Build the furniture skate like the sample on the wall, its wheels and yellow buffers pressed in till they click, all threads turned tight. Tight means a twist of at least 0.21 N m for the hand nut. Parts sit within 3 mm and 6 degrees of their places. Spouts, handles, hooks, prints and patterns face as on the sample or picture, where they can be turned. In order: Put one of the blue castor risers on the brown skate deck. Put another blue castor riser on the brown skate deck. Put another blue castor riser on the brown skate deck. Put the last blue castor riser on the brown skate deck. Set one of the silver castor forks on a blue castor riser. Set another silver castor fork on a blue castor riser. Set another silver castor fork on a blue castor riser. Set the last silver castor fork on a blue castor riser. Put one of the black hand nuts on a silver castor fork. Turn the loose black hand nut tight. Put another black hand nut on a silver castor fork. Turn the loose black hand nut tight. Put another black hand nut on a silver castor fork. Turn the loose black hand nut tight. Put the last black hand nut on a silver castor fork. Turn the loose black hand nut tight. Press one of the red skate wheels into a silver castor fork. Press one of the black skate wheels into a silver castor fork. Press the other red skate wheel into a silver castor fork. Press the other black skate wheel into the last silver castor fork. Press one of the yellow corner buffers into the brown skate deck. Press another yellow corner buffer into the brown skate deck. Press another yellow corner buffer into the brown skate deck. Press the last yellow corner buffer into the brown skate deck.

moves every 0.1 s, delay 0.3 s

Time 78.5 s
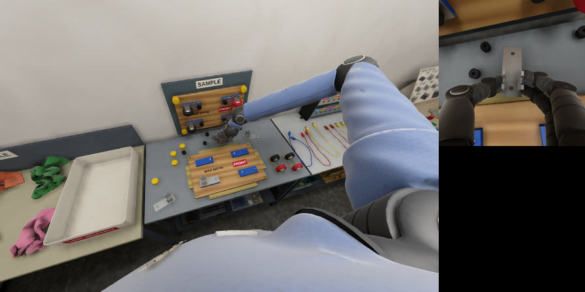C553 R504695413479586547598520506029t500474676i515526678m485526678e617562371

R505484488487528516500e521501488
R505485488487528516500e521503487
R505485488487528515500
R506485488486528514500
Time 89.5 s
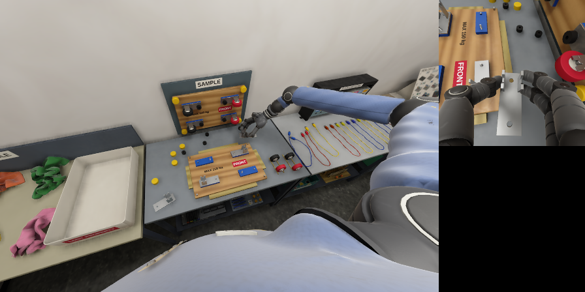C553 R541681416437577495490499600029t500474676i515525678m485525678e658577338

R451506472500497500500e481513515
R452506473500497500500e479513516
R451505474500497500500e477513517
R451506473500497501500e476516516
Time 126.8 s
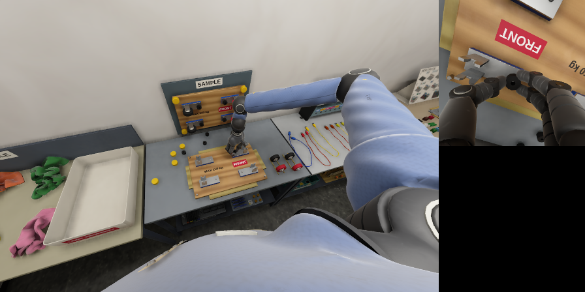C553 R527700391500600500414500449016t500479676i515517677m485519678e622570368

R498498497501549500500
R498498498500549501500
R498499498500548501500e503510496
R498498498500548500500
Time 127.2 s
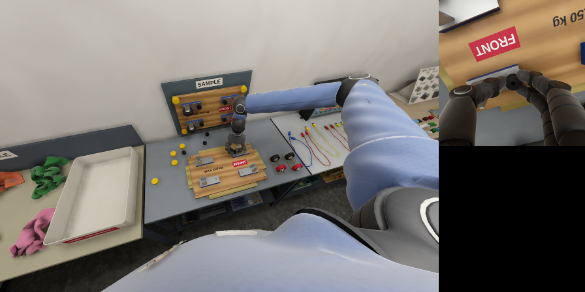C553 R527700391500600500402500520016t500480676i515517678m485519678e623574366

R498498498500549500500e500508498
R498499498500549500500
R498498498500548500500
R498498498500539500500e503506497
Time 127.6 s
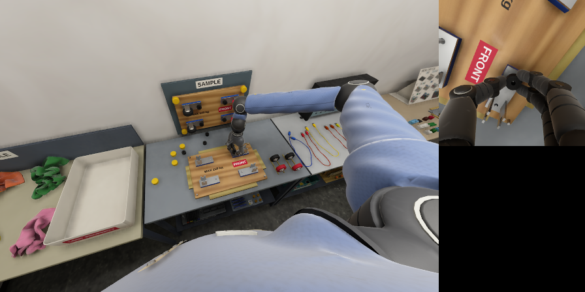C553 R526700390500600500441500580016t500480676i515518678m485519678e624579365

R499498498500520500500
hold
hold
R499499499501500500500t500513495i500490497m500491497e501498500
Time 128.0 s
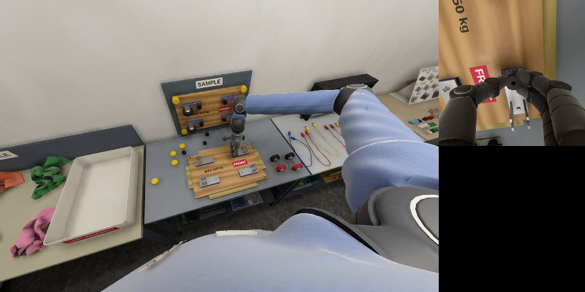C553 R526700390500600500499500600016t500480676i515518678m485519678e625582364

R499500499t500505498i500496499m500496499e500493502
R499499499500498500500t500499500i500501500m500501500e499491503
R499498499499494500500t500498500i500502500m500502500e499490503
R499498499500484500500t500497500i500503500m500503500
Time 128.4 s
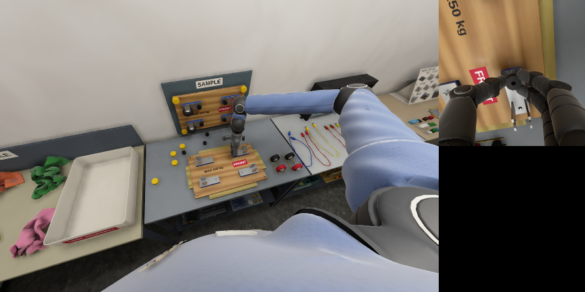C553 R526700390500600500501500600016t500480676i515518678m485519678e624582364

R500497499500472500500t500497500i500503500m500503500
R501497498500462500500m500503500e500491502
R500496499500455499500
R499496500500453499500
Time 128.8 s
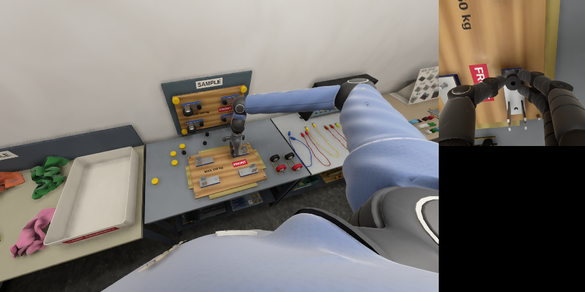C553 R526700390500600500483500599022t500477676i515521678m485522678e624578366

R500497500500453500500i500502500e499490502
R500497500500452500500t500499500
R500497500500452499500
R500497500500453499500t500499501
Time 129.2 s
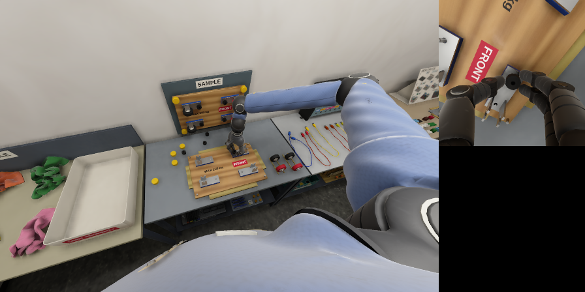C553 R526699390500600500426500567026t500476676i515523678m485525678e623573367

R500497500500453500500e499490502
R499497499500452500500
R499498500500452499500t500499500
R499498500500453499500e494491504
